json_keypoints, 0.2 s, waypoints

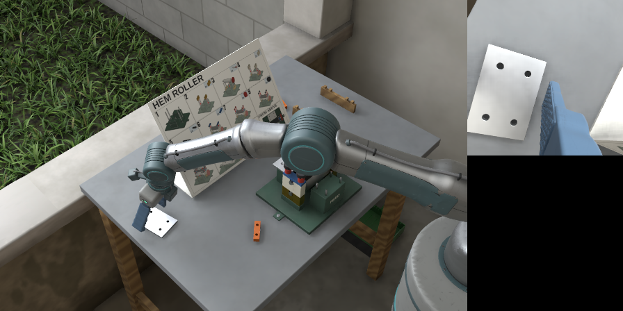R 717 417 36, 32 -5 -95, 29 -95 14, 80. Base. Camera -177 817 1189, 56 -42 -72, -62 -78 -3
{"arm": {"points": [678.5, 422.3, 149.3, 702.3, 464.1, 28.5, 731.4, 369.3, 43.0]}, "base": [0.0, 0.0, 0.000]}

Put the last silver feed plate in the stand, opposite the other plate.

{"arm": {"points": [677.4, 424.2, 135.5, 701.6, 466.1, 14.6, 729.9, 370.1, 29.3]}, "base": [-0.7, -0.6, 0.000]}
